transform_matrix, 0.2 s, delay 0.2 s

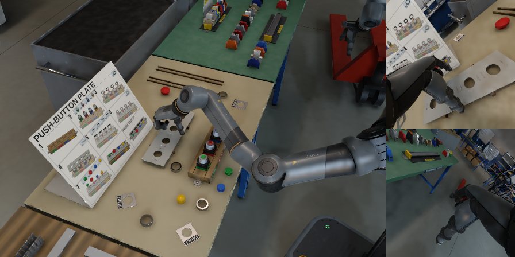R 442 -429 153, 0 0 -100, 58 -82 0, 96, tips 17 -13 122, 29 106 123, 6 107 125, -18 107 121. L 728 385 52, 0 0 -100, -91 -40 0, 65, tips 17 9 123, 29 -101 125, 6 -44 75, -13 -40 67. Base. Camera 20 1018 991, 48 -52 -71, -74 -67 0
right matrix: 0.816 0.578 0.003 0.442 0.578 -0.816 -0.002 -0.429 0.001 0.003 -1.000 0.153; gripper: 0.096; thumb: 0.017 -0.013 0.122; index: 0.029 0.106 0.123; middle: 0.006 0.107 0.125; ring: -0.018 0.107 0.121
left matrix: 0.405 -0.914 0.005 0.728 -0.914 -0.405 -0.001 0.385 0.003 -0.004 -1.000 0.052; gripper: 0.065; thumb: 0.017 0.009 0.123; index: 0.029 -0.101 0.125; middle: 0.006 -0.044 0.075; ring: -0.013 -0.040 0.067
base: 0.000 0.000 0.000

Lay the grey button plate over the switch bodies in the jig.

right matrix: 0.816 0.578 0.002 0.442 0.578 -0.816 -0.001 -0.430 0.001 0.003 -1.000 0.152
left matrix: 0.409 -0.912 0.010 0.727 -0.912 -0.409 0.003 0.385 0.001 -0.010 -1.000 0.044; thumb: 0.017 0.009 0.124; middle: 0.006 -0.044 0.074; ring: -0.013 -0.041 0.066
base: 0.000 0.000 0.001
